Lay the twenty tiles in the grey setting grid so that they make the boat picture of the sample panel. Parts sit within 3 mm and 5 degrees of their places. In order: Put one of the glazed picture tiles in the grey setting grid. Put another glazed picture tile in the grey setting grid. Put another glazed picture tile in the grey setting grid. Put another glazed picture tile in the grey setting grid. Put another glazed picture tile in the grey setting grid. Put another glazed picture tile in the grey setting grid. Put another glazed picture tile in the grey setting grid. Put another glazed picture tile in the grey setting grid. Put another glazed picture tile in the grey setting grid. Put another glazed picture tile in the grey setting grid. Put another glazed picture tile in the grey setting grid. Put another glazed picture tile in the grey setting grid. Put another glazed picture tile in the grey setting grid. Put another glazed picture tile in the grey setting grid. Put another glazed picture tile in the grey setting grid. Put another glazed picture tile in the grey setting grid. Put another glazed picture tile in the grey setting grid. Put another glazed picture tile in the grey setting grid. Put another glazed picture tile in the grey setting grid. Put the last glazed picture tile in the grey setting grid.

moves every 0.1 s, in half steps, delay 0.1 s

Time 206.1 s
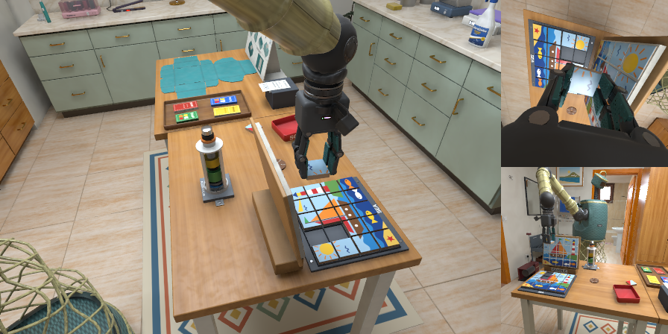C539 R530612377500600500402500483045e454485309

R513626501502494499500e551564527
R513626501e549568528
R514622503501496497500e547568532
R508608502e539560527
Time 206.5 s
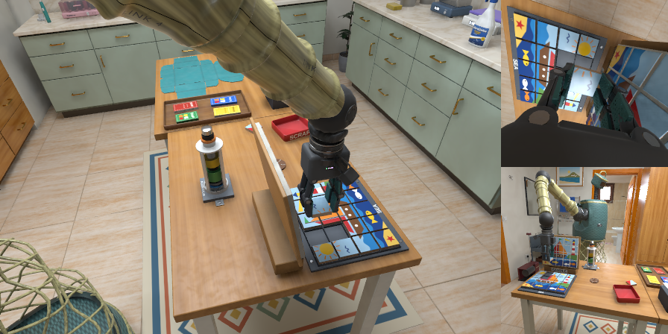C539 R533636377500600500402499480045e465499316

R501588502502498499500
R498558501
R496534501
R497514502
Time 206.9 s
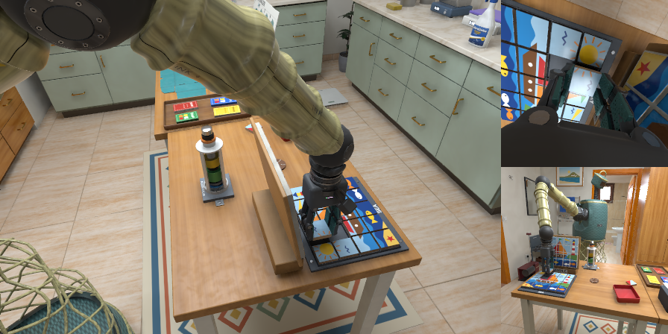C539 R534650377500600500402500479045e470507319

hold
R498500501
hold
hold
hold
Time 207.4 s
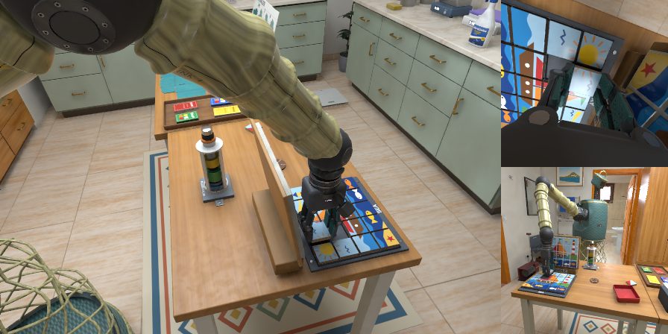C539 R533651377500600500402500479045e470508320

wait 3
R498504501
R497510502
R496514501
R497514499
R500512500
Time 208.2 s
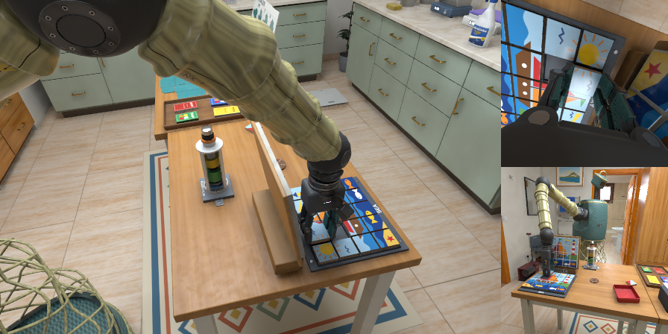C539 R533654377500600500402500479045e471509321

R500508500
R498504501
R498502501
hold
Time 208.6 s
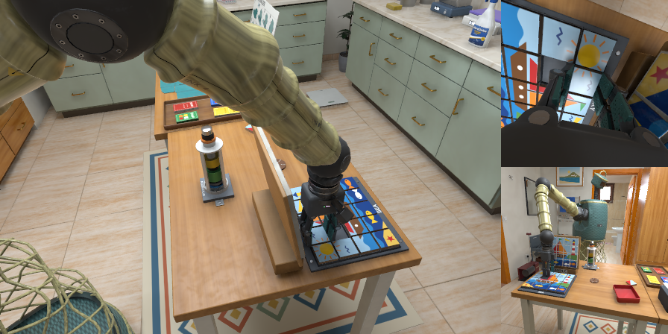C539 R533655377500600500402500479045e471510321

hold
R499500498500500500510
hold
R498500501
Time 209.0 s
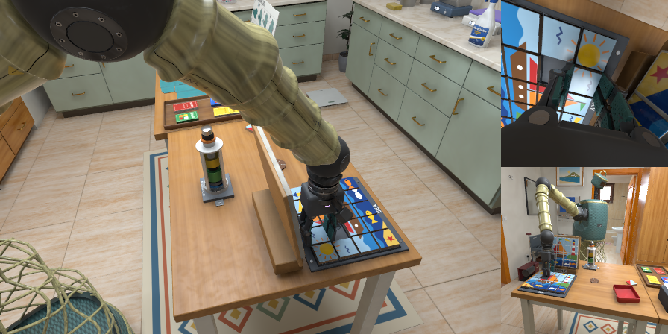C539 R533656377500600500402500479055e471510321

hold
hold
hold
R503486501
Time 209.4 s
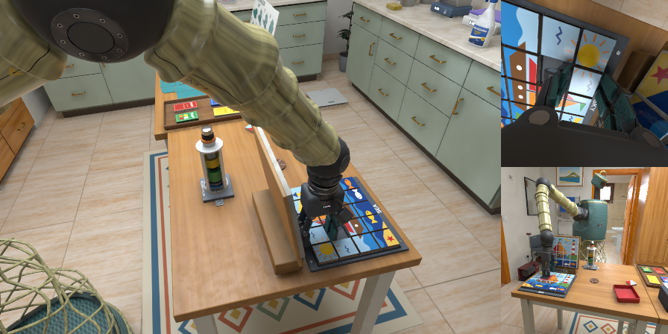C539 R533656377500600500402500479055e471510321

R506472506
R511462521500498500500
R510462541
R501472571498494501500
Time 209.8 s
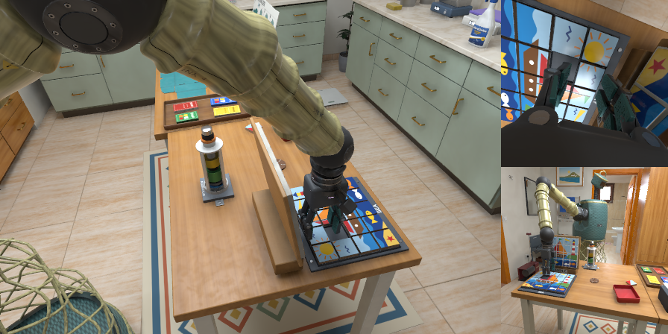C539 R535649381500600501402500478055e470508323

R490482598498492501500
R481488613499490498500e503500574
R473488620501486497500
R467490622502484499500
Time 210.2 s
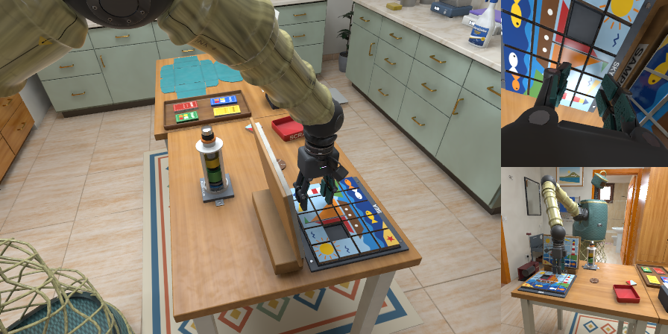C539 R532646405500600500405500470055e471507339

R464492621500484500500
R462498618500484500500
R458502618500484500500
R455504618502482499500
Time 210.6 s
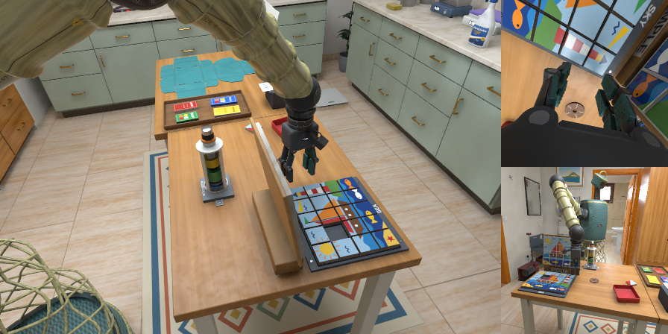C539 R524646431500600499409500459055e470508358

R454504616502482499500e493518574
R451504615501482502500e491522575
R453506614501482502500e485520579
R451506615502482499500e483522580
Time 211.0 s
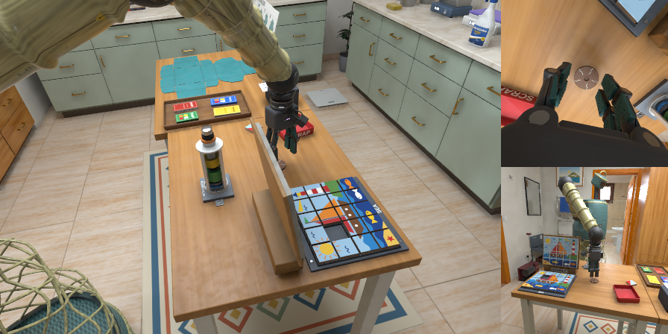C539 R512647459500600499417499445055e467512376

R451506615502484499500
R452504613502484499500
R452506613502484499500
R453506614500486500500
